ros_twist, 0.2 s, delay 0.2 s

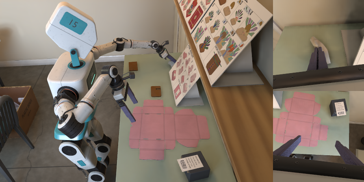R 410 -235 299, 37 0 -93, 0 -100 0, 128. L 676 652 40, 69 16 -71, 23 -97 0, 2. Base. Camera 540 -1167 1171, -9 78 -62, 100 7 -6

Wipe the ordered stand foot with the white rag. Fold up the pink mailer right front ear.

right_twist: {linear: {x: 0.000, y: 0.000, z: 0.000}, angular: {x: 0.00, y: 0.00, z: 0.00}}
right_gripper: {position: 0.128}
left_twist: {linear: {x: -0.003, y: 0.002, z: -0.002}, angular: {x: 0.00, y: 0.00, z: 0.00}}
left_gripper: {position: 0.052}
cmd_vel: {linear: {x: 0.000, y: 0.000}, angular: {z: 0.00}}
